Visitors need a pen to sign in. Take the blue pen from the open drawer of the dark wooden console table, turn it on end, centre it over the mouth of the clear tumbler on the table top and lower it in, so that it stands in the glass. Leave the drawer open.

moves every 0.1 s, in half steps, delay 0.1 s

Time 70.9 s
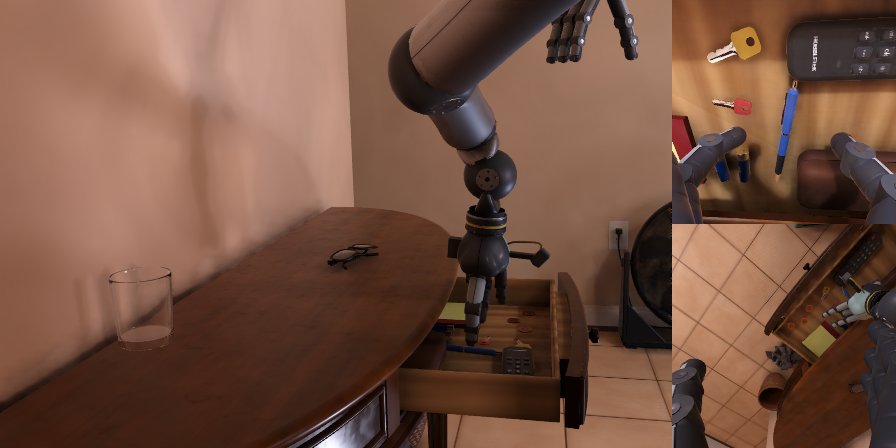C510 R602488535499600499412499452126t500425645i523574647m500574647r477574647e670403505 L550589517492599508464505407061t500545646i523403634m500466646r477401633e527493448

Lt500500498m500493496
Lt500494493m500503490
Lt500490489m500508487
Lt500489486m500509489
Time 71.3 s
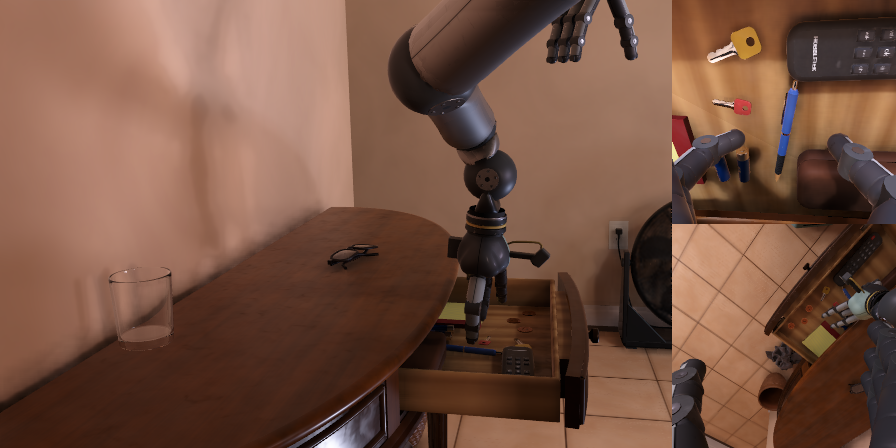C510 R602488535499600499412499452126t500425645i523574647m500574647r477574647e670403505 L550589517492599508464505407063t500543642i523399631m500463640r477398629e527493448

Lt500490488m500504493
Lt500493494m500501500
Lt500492502i500501500m500511497r500503503
Lt500507507i500498498m500500499r500499500
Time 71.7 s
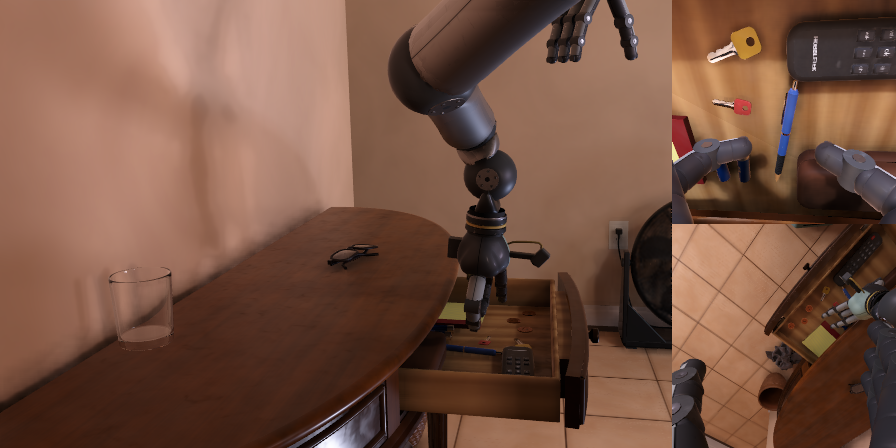C510 R602488535499600499412499452126t500425645i523574647m500574647r477574647e670403505 L550589517492599508464505407045t500531629i523399631m500468632r477398629e527493448

Lt500505502m500500498
L498500498t500502497m500498500r500499499
L498510498t500495495m500504500
L500522498t500491497m500508500
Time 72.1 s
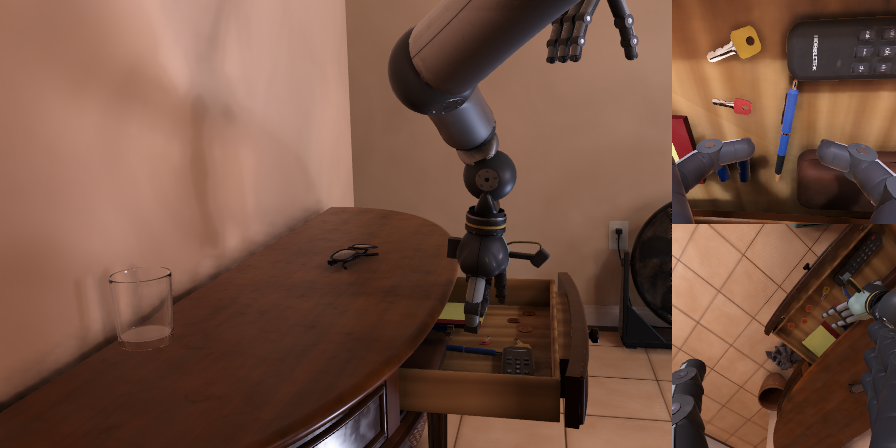C510 R602488535499600499412499452126t500425645i523574647m500574647r477574647e670403505 L550590517492599508464505407044t500533631i523400632m500471630r477398630e526493448

L500528496t500490499m500505500
L500528496t500494499m500505500
L500526498m500504500
L500522498t500498500
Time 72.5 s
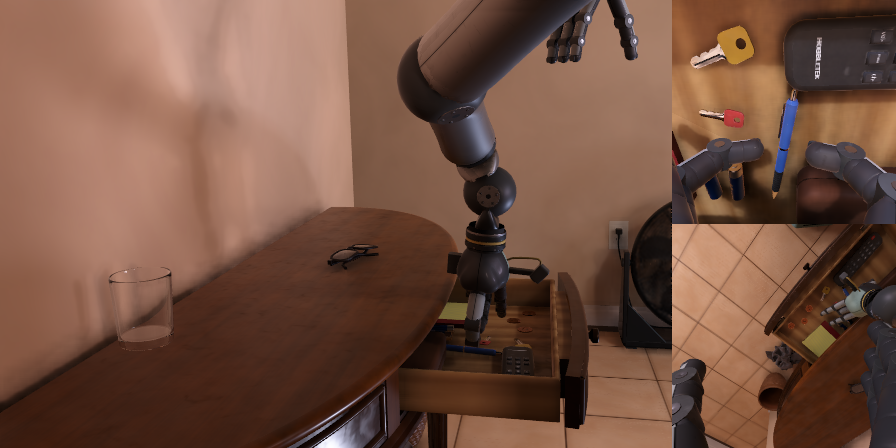C510 R602488535499600499412499452126t500425645i523574647m500574647r477574647e670403505 L550596517492599508464504407029t500525629i523400631m500478630r477399631e529496448

L500518498t500498500
L500516498t500497500
L500512498t500498498i500498498m500505498r500500499
L500508496t500495497i500501501m500510495r500502502
